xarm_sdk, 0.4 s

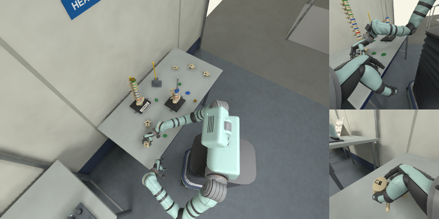R 553 -10 762, 4 70 -71, 100 -7 -1, 27, tips 13 11 104, 13 64 105, 6 37 53. L 387 117 794, -52 -25 -82, -42 91 -1, 41, tips 13 -3 104, 13 -76 106, 5 -36 62. Base. Camera 295 316 2056, 12 -45 -89, -98 -19 -4
right.set_servo_cartesian([552.5, -9.9, 762.2, -179.4, -44.6, 85.6])
right.set_gripper_position(287)
right.move_thumb(12.7, 10.8, 104.3)
right.move_index(12.7, 64.0, 105.1)
right.move_middle(5.5, 37.3, 53.4)
left.set_servo_cartesian([386.8, 116.7, 794.0, -179.0, -35.1, -155.8])
left.set_gripper_position(430)
left.move_thumb(12.9, -2.8, 104.4)
left.move_index(12.5, -75.9, 105.5)
left.move_middle(5.1, -36.3, 62.2)
base.move(0.0, 0.0, 0.0)

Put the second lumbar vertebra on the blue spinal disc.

right.set_servo_cartesian([556.5, -1.8, 870.6, -177.4, -41.6, 97.6])
right.set_gripper_position(129)
right.move_thumb(13.4, 26.0, 102.3)
right.move_index(14.6, 48.9, 102.2)
right.move_middle(5.5, 37.6, 53.1)
left.set_servo_cartesian([386.8, 116.7, 793.9, -179.0, -35.1, -155.7])
left.set_gripper_position(424)
left.move_thumb(13.5, -3.5, 104.3)
left.move_index(12.5, -75.8, 105.5)
left.move_middle(5.1, -36.4, 62.3)
base.move(-0.1, 0.0, 0.0)
